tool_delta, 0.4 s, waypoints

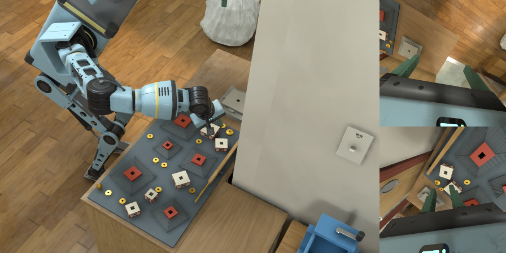R 119 1241 1088, 33 91 26, -85 40 -34, 32. L 172 1013 1580, 0 100 0, 29 0 96, 110. Base. Camera 2143, 2 75 66, 100 -2 0

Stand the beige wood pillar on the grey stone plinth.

R548494546509496581491 L500500500
